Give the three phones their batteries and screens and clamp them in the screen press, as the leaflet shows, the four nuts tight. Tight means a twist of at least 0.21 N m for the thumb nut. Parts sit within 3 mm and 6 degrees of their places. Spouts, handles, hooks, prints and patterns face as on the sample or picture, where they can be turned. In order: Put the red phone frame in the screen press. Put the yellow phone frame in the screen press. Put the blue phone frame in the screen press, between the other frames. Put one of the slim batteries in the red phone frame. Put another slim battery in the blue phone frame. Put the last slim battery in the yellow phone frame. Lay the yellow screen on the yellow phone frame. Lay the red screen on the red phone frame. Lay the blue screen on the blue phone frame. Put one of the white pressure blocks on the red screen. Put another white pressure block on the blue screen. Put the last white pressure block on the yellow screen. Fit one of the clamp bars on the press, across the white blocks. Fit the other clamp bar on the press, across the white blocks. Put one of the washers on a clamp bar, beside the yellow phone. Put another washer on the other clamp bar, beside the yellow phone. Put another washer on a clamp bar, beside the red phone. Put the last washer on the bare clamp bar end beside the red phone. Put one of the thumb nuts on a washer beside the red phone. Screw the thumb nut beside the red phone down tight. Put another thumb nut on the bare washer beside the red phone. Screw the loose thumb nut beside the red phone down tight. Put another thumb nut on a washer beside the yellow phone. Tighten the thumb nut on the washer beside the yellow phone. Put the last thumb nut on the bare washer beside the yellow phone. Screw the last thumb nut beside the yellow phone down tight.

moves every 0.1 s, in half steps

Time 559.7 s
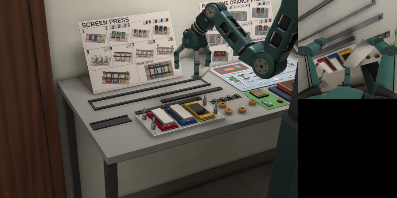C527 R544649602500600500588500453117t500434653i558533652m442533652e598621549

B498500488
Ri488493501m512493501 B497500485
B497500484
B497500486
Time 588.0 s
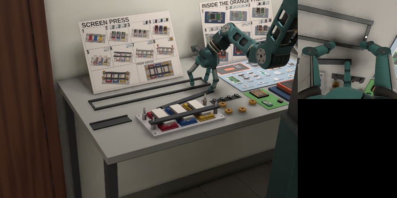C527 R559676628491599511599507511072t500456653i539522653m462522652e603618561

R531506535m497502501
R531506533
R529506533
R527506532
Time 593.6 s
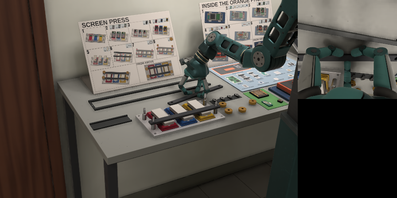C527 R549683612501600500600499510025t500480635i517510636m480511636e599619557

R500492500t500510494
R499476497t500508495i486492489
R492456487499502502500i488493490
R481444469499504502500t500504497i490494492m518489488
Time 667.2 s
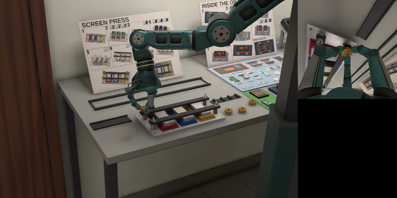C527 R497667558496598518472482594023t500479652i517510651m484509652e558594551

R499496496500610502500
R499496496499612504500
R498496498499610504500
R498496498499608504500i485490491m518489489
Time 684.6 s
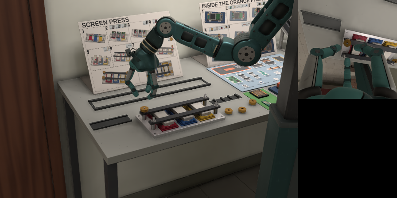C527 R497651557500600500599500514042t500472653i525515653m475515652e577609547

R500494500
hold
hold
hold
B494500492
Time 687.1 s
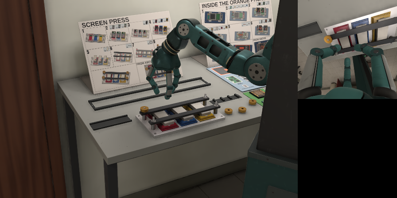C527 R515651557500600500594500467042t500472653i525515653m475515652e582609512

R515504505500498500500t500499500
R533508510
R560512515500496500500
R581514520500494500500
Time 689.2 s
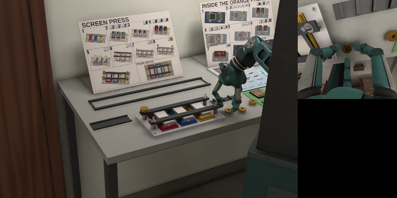C527 R576673574500600500597500475042t500471653i525515653m475515652e609616506

R500512500
R497524499
R499526498
R500520500
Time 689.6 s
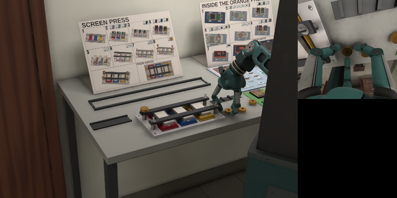C527 R576677574500600500597500475042t500471653i525515653m475515652e609616506

R500512500
hold
R500502500
hold
Rt500503500i498499500m502499500
Rt500505500i496497500m504498500
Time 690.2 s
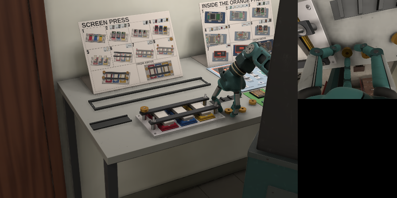C527 R576678574500600500597500475042t500471653i525514652m475515652e609616506

Rt500505500
Rt500505500i496497500m504498500
Rt500505500i496497500m504498500
Ri496498500m504498500
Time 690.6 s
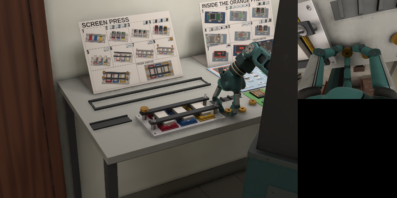C527 R575678574500600500597500475031t500477653i520512653m479512652e609616506

Rt500504498i495497498m504498498
Rt500510495i488493494m512493494
R502498499t500515493i482490490m518490490
R500482500i482490490m518490491
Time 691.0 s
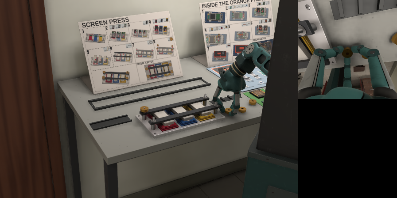C527 R576678574500600500597500475024t500480651i517510651m482510651e609616506

R498462501500498500500t500514494i482489490m518490491
R489438500500492500500t500514494
R477424495500482500500
R450430486500464500500
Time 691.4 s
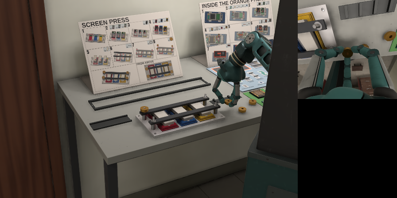C527 R573667574500600500598500481023t500481651i517510651m483510651e608616507

R425446473500446500500
R408466462500438500500t500513495i483490491m516491492
R404478457500436500500
R404488455498438501500t500512495i484491492
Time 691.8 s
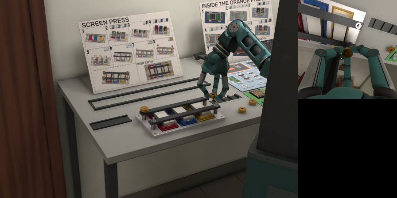C527 R556659567500600501597499523023t500481652i517510651m482510651e601614512

R406492455498438501500t500511495i486492493m514492493
R405496453498440501500t500509495i487493493m512494494
R405498453498442501500t500508496i489493494m510495495
R405502453498442501500i489494495m510495496
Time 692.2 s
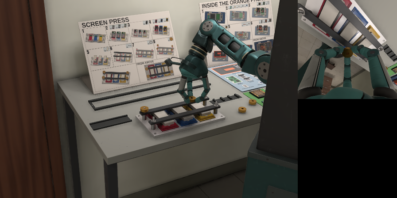C527 R536658557501600500578499563024t500480652i517510652m482510651e590610516

R405504453500444500500t500509496i488493494m511494495
R405506453501444502500t500511495i486492492m514493493
R408508454499446503500
R417510457498452501500i486492493
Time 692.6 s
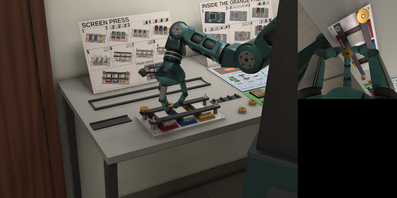C527 R518659548500600500550499586024t500480652i517510651m482510652e574601520

R432510464500460500500m514493493
R456510477500474500500i485492493m515492493
R474508488501484502500m515492493
Rm514493493
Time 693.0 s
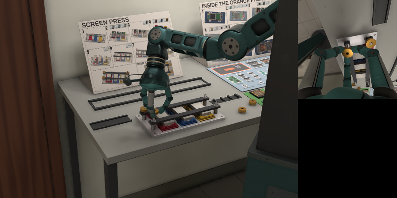C527 R505661541500600501526499597023t500480652i517510652m482510651e563593521

Rm514493493
hold
R500500500t500510496i486492493m513493494
Ri487492493m513494494
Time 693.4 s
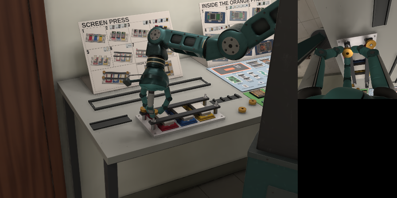C527 R505661541500600501525500597024t500480652i517510652m482510652e563593521

Rm512494494
Rm512494494
Rt500509496i488493494m512494494
Rm512494495
Rm511495495
Rm511495495
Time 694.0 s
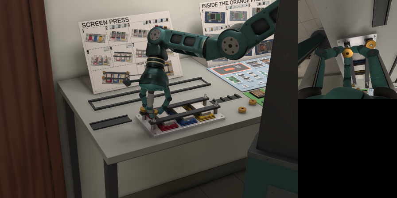C527 R504661541500600501525500597024t500480652i517510652m482510652e563593521

R500508500i489493494
R503514501499500498500
R503516501
R501514502
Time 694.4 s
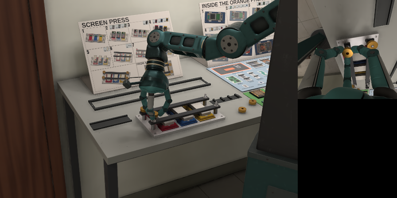C527 R505664541501600500525500597024t500480652i517510652m482510652e562592522

R500516500
R500518500500508500500m512495494
R501512502500546500500i488493494m512495494
R503504501500588500500m512495494
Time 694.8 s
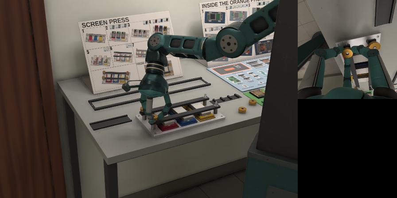C527 R504667541501600500537500593024t500480652i517510651m482510651e563593521

R503502501501610502500t500510496i488493494m513494494
R503502501501614502500t500512495i486492493m514493493
R503502501500616500500m515493493
R503502501500616500500m514493493
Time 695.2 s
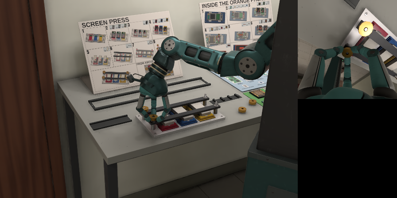C527 R504667541501600499593499537024t500480652i517510651m482510651e575605512

R503502501502612499500m514493493
R503502501503604501500
R503502501503572501500
hold
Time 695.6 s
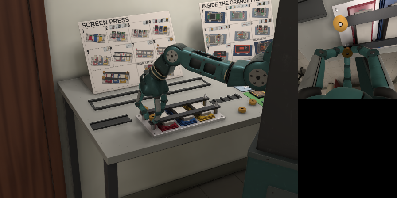C527 R504667541500600500595500469023t500480652i517510651m482510651e579610505

R503502501500506500500t500511495i487492493m514493493
Rm514493493
Rt500509496i489493495m512494495
Rt500504498i495497498m505498498
R503504501501494497500t500499500i501500500m499500500
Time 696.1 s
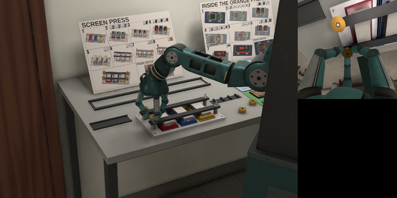C527 R504667541500600500594500467024t500480652i517510651m482510652e580610504

R500504500500480494500t500499500
R500502500498462488500t500498500i502501500m499501500
R500500500497440484500t500498500i502501500m498501500
R498498501498420484500t500496500i504502500m496502500
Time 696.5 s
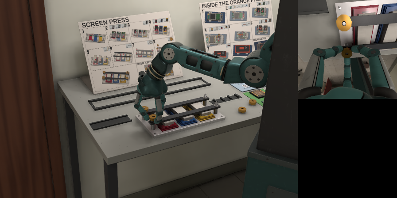C527 R505667541507600500599493492029t500477652i519511652m480511652e576607508

R497496497503406484500t500494500i505503500m496502500
R496496495505402485500t500494500i505503501m496502501
R499496496505398490500t500497500
R499498498501394496500
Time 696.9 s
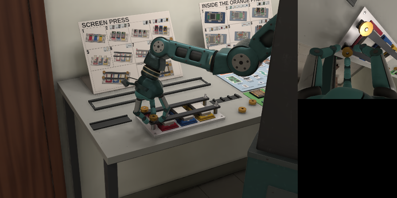C527 R505667541514598511580482558040t500471652i524514652m476514652e568601512

R502498499499392498500
R503498501500390500500
R503500501500390500500
R503500501498392501500
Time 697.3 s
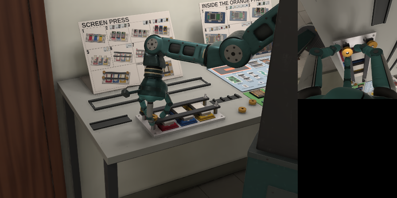C527 R505666541503598518514481597041t500471652i524514653m476514653e562596515

R502500499500394500500
R500498500500396500500
R500498500499396498500
R501498502499398498500
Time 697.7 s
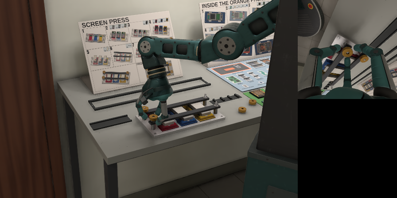C527 R505666541489598515443482580041t500471652i525514653m476514653e557590516

R503500501500400500500
R503500501500400500500
R501500502500398500500
R498500501500398500500
